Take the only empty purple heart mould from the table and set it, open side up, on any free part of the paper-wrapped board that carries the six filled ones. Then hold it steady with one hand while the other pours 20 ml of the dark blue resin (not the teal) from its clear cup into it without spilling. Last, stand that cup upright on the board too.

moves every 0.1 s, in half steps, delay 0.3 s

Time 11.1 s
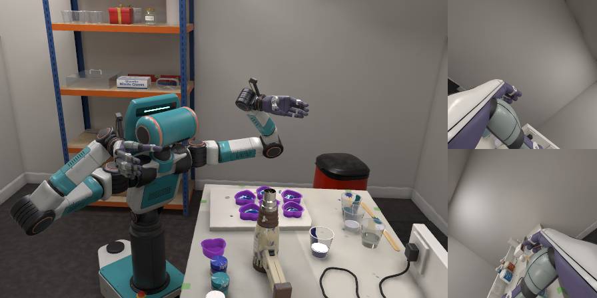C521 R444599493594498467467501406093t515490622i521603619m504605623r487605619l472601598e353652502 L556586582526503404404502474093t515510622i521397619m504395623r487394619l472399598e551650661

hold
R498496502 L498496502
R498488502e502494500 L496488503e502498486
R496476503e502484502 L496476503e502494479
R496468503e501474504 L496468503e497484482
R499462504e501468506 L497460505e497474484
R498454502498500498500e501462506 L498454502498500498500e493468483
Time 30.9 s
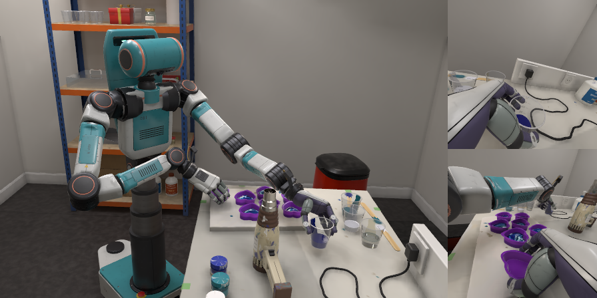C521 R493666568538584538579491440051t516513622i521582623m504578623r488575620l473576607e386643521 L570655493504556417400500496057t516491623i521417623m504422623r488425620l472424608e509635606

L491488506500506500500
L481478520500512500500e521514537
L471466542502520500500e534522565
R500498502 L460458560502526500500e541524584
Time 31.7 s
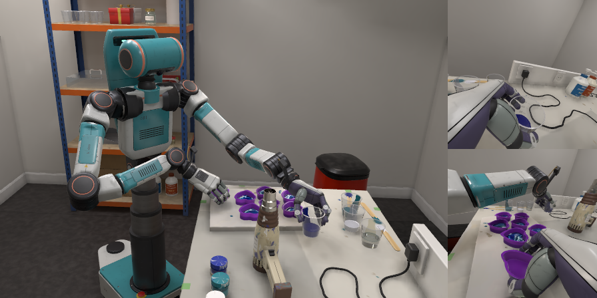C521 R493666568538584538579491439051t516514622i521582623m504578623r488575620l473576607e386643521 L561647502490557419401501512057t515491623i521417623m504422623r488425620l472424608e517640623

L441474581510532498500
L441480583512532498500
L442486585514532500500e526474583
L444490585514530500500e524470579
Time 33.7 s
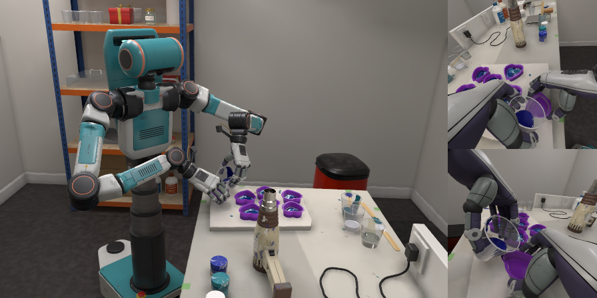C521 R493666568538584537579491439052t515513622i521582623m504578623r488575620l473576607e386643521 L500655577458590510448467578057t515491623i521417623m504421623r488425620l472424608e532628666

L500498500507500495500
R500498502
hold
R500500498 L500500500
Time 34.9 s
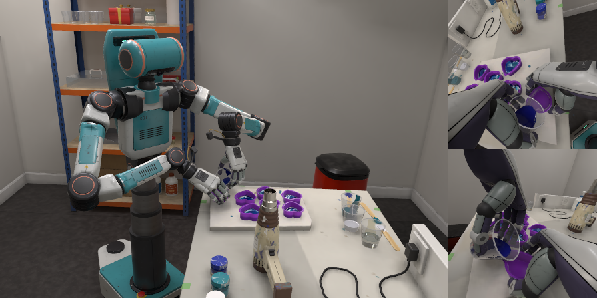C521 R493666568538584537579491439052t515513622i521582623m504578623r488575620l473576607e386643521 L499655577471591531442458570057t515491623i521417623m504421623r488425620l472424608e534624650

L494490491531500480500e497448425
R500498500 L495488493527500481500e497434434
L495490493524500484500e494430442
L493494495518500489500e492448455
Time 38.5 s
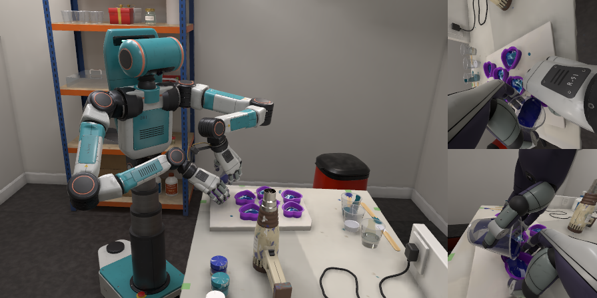C521 R493666568538584537579491439052t515513622i521582623m504578623r488575620l473576607e386643521 L498651575493576564430451551056t516491623i521418623m504422624r488425620l472427608e533601624

L503504506486500511500e514488532
L506504509478500514500e521484553
L506504509472500517500e521488565
L504506510469500520500t498490498e522498579
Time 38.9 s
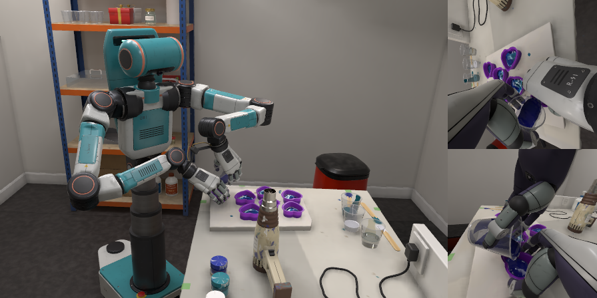C521 R493666568538584538579491439052t515513622i521582623m504578623r488575620l473576607e386643521 L498651575491578562431450553056t516491623i521418623m504422624r488425620l472427608e535600627

L504508511469500522500
L504508510471500519500
L505508505472498517500
L505506505476498514500e501526563
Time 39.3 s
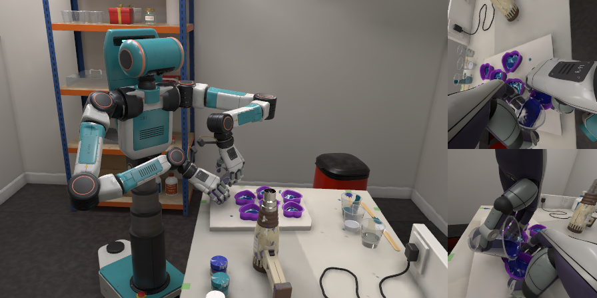C521 R493666568538584537579491439052t515513622i521582623m504578623r488575620l473576607e385643522 L499653576480587544438454564056t516491623i521418623m504422624r488425620l472427608e539600643

L503504508480500512500
L501502504489500508500
hold
hold
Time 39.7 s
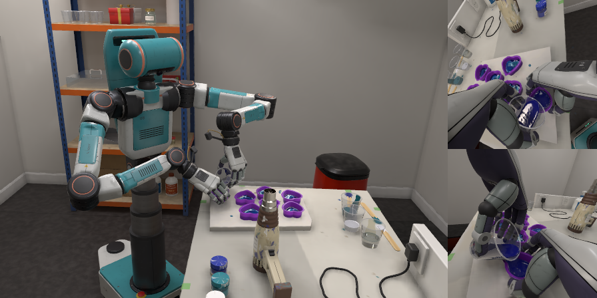C521 R493666568538584538579491440052t515513622i521582623m504578623r488575620l473576607e386643522 L499655577470591528442459571056t516491623i521418623m504422624r488425620l472427608e539603654

hold
Rt500502500i500498500m500498500r500499500l500499500
hold
hold
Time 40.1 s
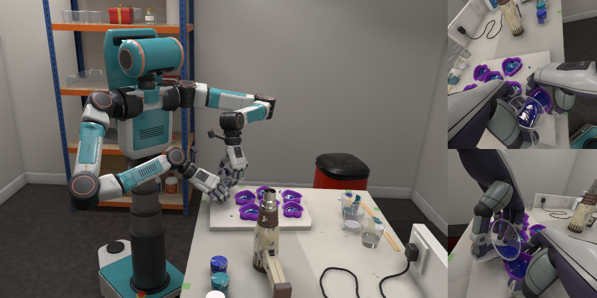C521 R493666568538584538579491440052t515513622i521582623m504578623r488575620l473576607e386643521 L500655577467591524444461573056t516491623i521418623m504422624r488425620l472427608e539604658

Rt500503499i500497500m500498499r500498500l500499500
hold
hold
hold
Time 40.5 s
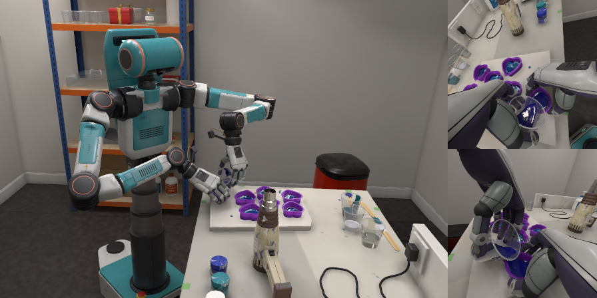C521 R493666568538584538579491440050t515514622i521581623m504577623r488574620l473575607e386643521 L500655577467591524444461573056t516491623i521418623m504422624r488425620l472427608e539604658

hold
hold
hold
hold
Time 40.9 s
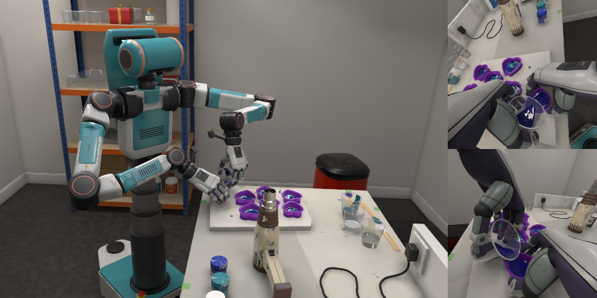C521 R493666568538584538579491440048t515515622i521580623m504576623r488573620l473574607e386643521 L500655577467591524444461573056t516491623i521418623m504422624r488425620l472427608e539604658

hold
hold
hold
hold
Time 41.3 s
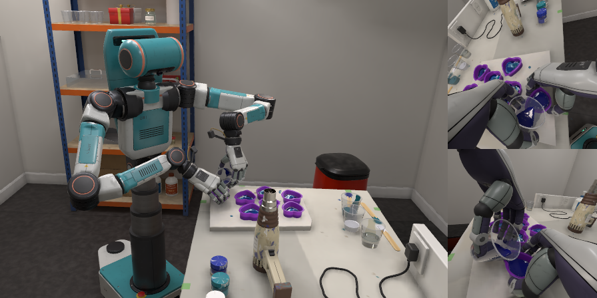C521 R493666568538584538579491440048t515515622i521580623m504576623r488573620l473574607e386643521 L500655577467591524444461573056t516491623i521418623m504422624r488425620l472427608e539604658

hold
hold
hold
hold
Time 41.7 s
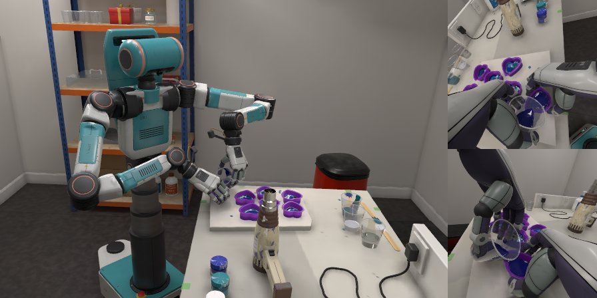C521 R493666568538584538579491440048t515515622i521580623m504576623r488573620l473574607e386643521 L500655577467591524444461573056t516491623i521418623m504422624r488425620l472427608e539604658

hold
hold
hold
L498498502
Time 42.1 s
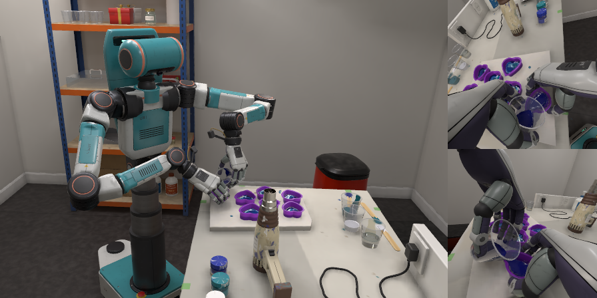C521 R493666568538584538579491440048t515515622i521580623m504576623r488573620l473574607e386643521 L500655577467591524444461573056t516491623i521418623m504422624r488425620l472427608e539604658

hold
hold
Rt500501500i500499500
Rt500501500i500499500m500499500
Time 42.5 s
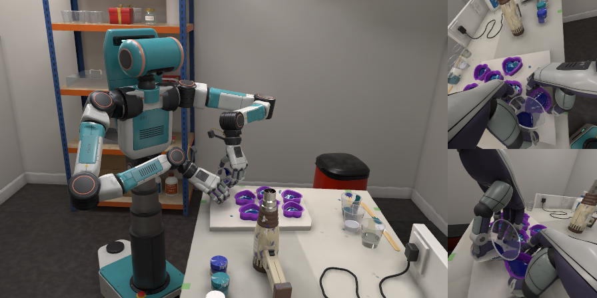C521 R493666568538584538579491440048t515515622i521580623m504576623r488573620l473574607e386643521 L500655578467591524444461573056t516491623i521418623m504422624r488425620l472427608e539604659

Rt500499500i500501500m500501500r500501500l500501500
hold
Rt500498500i500502500m500502500r500502500l500502500
Rm500502500r500502500l500502500
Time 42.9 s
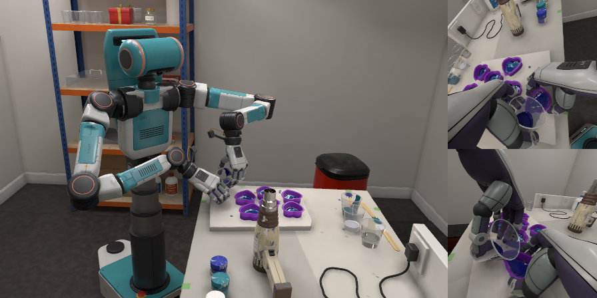C521 R493666568538584537579491439048t515515622i521580623m504576623r488573620l473574607e386643521 L500655577467591524444461573056t516491623i521418623m504422624r488425620l472427608e539604658

Rt500495500i500505500m500505500r500505500l500505499
Rt500491500i500507500m500511500r500511500l500509498
Rt500489500i500510499m500513500r500516500l500513497
Rt500489500i500510498m500514500r500516499l500514495 L500500500
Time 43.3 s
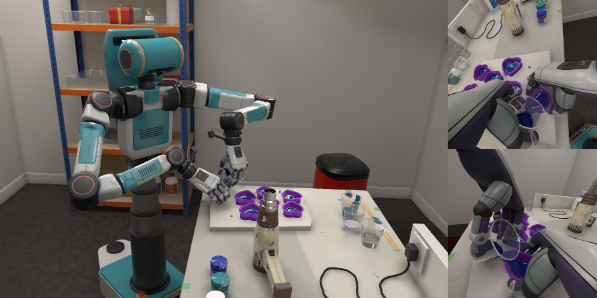C521 R493666568538584537579491439053t515512622i521583623m504579623r488575620l472577607e386643521 L500655577467591524444461573056t516491623i521418623m504422624r488425620l472427608e539604658

Rt500489500i500510498m500512500r500516499l500514495
Ri500507498m500509500
Rt500496500
hold
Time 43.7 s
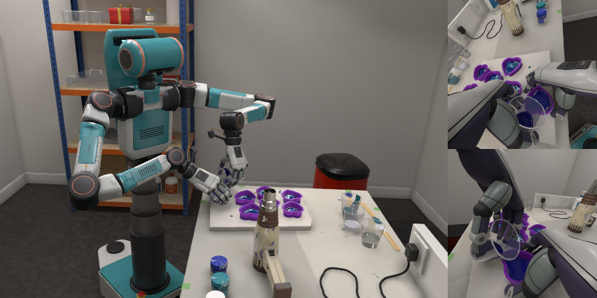C521 R493666568538584537579491439079t515500622i521594622m504594623r488592620l472591603e386643521 L500655577467591524444461573056t516491623i521418623m504422624r488425620l472427608e539604658

R498496500 L498498500498500500500
R494490499 L498498502492500503500
R484480491 L501498504487500508500
R474470478 L503498504482500513500
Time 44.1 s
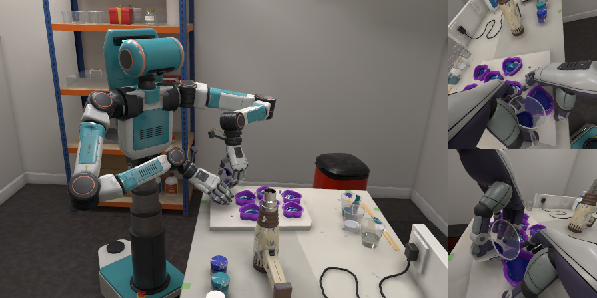C521 R493666568538584538579491439090t515494622i521599620m504600623r488601619l472598600e386643522 L500655577467591524444461573056t516491623i521418623m504422624r488425620l472427608e539605658

R460460466 L505496505474500517500
R445458455 L505492507473502519500
R438462444 L509486505473504521500
R433470439 L513478496473506521500
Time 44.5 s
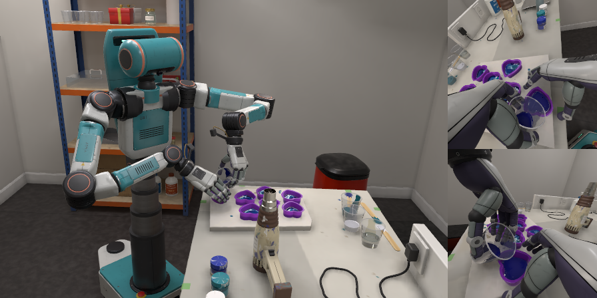C521 R489661565538584537579491439091t515494622i521599620m504601623r488601619l472598600e379637518 L500655577460591514447465577056t516491623i521418623m504422624r488425620l472427608e538606669

R428476437 L516472487473508521500
R426480436 L512468476475512521500
R428484435 L510470462475512521500
R432486437 L508474452477514520500
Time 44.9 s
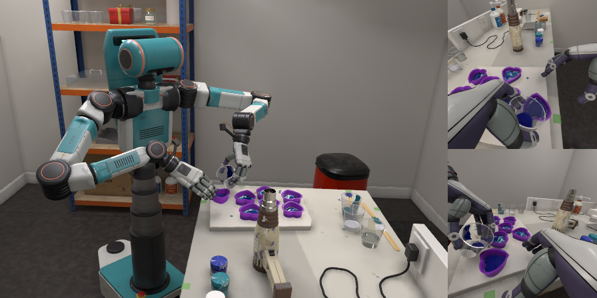C521 R475654552538584537579491439091t515494622i521599620m504601623r488601619l472598600e359624515 L502651577447585497455474585056t516491623i521418623m504422624r488425620l472427608e536605681

R442488447 L503478445477516520500
R457492463 L497482438477518520500e507522448
R476496478 L492492430479520520500e505532434
R490498492 L487500423483522517500
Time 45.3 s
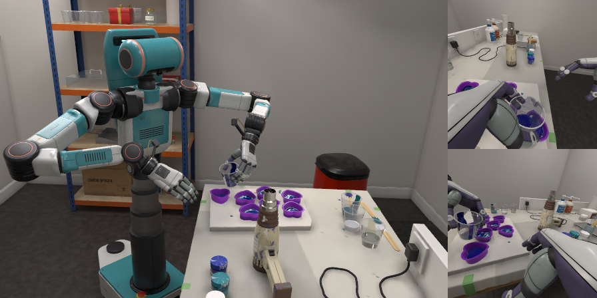C521 R460650538538584537579491439091t515494622i521599620m504601623r488601619l472598600e339610518 L503644567434574489467484593056t516491623i521418623m504422624r488425620l472427608e536609676

L482514420484524515500
L476528419488528512500
L473542424491526508500
L475552435493520505500
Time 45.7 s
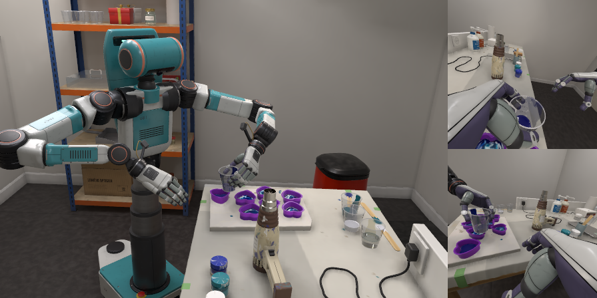C521 R455649534538584537579491439091t515494622i521599620m504601623r488601619l472598600e335607520 L501643551422562491485495599056t516491623i521418623m504422624r488425620l472427608e536618659

L480556457496514503500
L486548478
L494534489500502498500
L497520494
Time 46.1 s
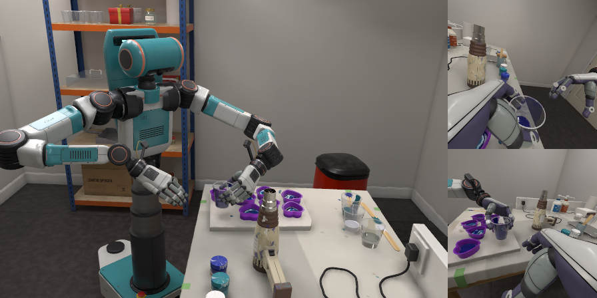C521 R455650534538584538579491440091t515494622i521599620m504601623r488601619l472598600e335607520 L495653536417556502503501600056t516491623i521418623m504422624r488425620l472427608e530628640

L498506498
hold
hold
hold
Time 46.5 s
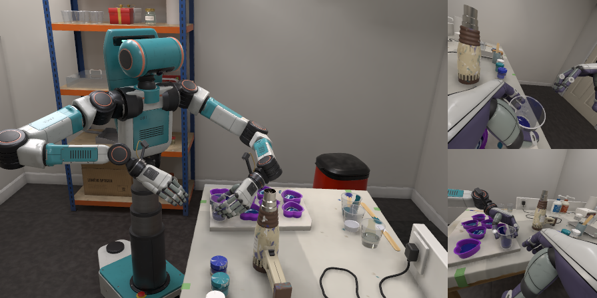C521 R455649534538584537579491439091t515494622i521599620m504601623r488601619l472598600e335607520 L494659534418557504505501600056t516491623i521418623m504422624r488425620l472427608e528631638

Lt497490498m500510498
L503500504
R503500504
hold
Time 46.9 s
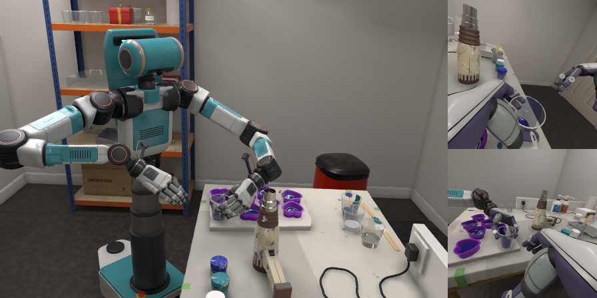C521 R455649534538584537579491439091t515494622i521599620m504601623r488601619l472598600e335607520 L494659534418557504505501600056t516491623i521418623m504422624r488425620l472427608e529631637

hold
hold
hold
hold
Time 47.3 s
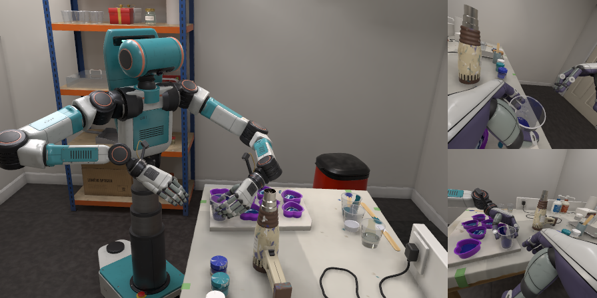C521 R455650534538584538579491440091t515494622i521599620m504601623r488601619l472598600e336607520 L494659534418557503505501600056t516491623i521418623m504422624r488425620l472427608e529631638

hold
hold
hold
hold
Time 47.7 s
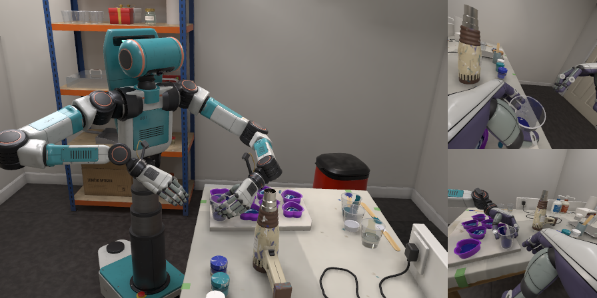C521 R455650534538584538579491440091t515494622i521599620m504601623r488601619l472598600e336607520 L494659534418557503505501600056t516491623i521418623m504422624r488425620l472427608e529631638

R500500500
hold
hold
hold
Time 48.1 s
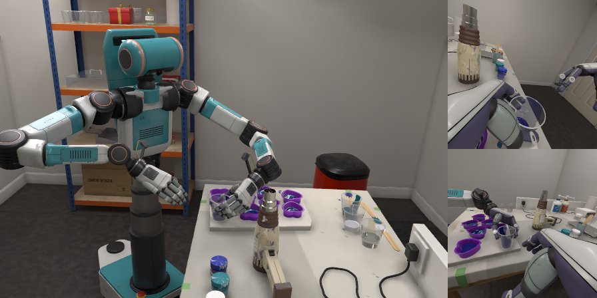C521 R455649534538584537579491439091t515494622i521599620m504601623r488601619l472598600e335607520 L494659534418557504505501600056t516491623i521418623m504422624r488425620l472427608e529631638

hold
hold
L498500500
hold
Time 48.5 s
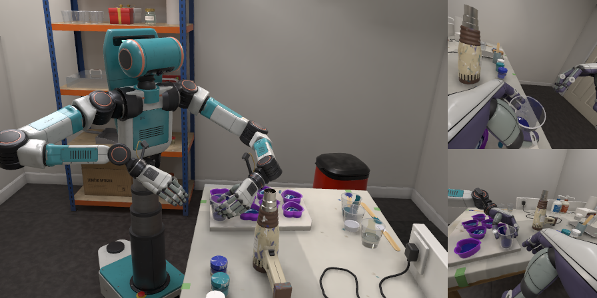C521 R455650534538584538579491440091t515494622i521599620m504601623r488601619l472598600e335607520 L494659534418557503505501600056t516491623i521418623m504422624r488425620l472427608e529631638

hold
hold
R500500500 Lt497491498i500504500m500509498
Lt499496499i500502500m500504499
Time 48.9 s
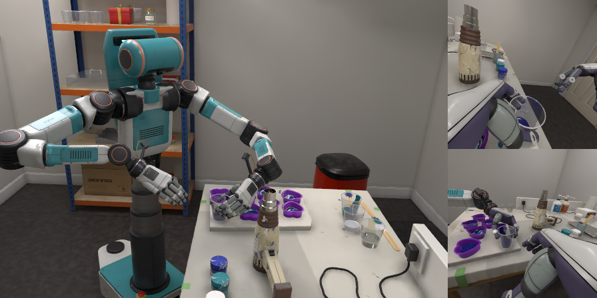C521 R455650534538584537579491440091t515494622i521599620m504601623r488601619l472598600e335607520 L494659534418557503504501600056t516491623i521418623m504422624r488425620l472427608e529631638

Lt500501500i500499500m500499500r500499500
Ll500499500
Lt500501500i500499500m500499500r500499500
Li500499500m500499500r500498500l500498500
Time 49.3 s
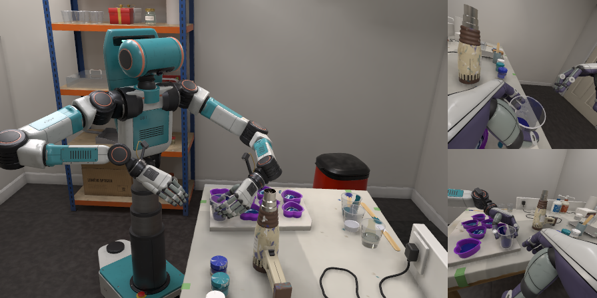C521 R455650534538584537579491439091t515494622i521599620m504601623r488601619l472598600e335607520 L494660534418557503505501600056t516491623i521418623m504422624r488425620l472427608e529631638

Lt500501500i500498500m500498500r500497500l500497500
Lt499504499i500495500m500494500r500493500l500494499
Lt499506498i500492499m500490499r500488500l500489498
Lt499507499i500491499m500488499r500485500l501489497
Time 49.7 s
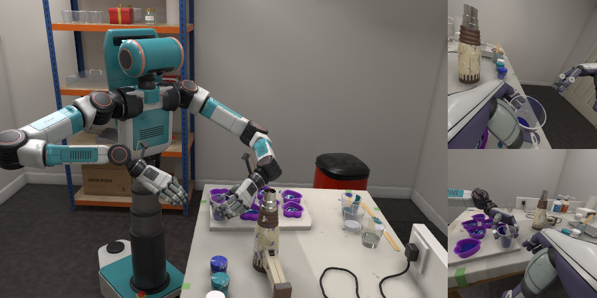C521 R455650534538584537579491439091t515494622i521599620m504601623r488601619l472598600e335607520 L494660534418557503505501600061t516493623i521415623m504420624r488424620l472426608e529631638

Lt499507499i500491498m500489499r500487500l501487496
Li500493498m500491499r500490500l500487495
R500498500 Li500497499r500494500l499492497
Ll499495498
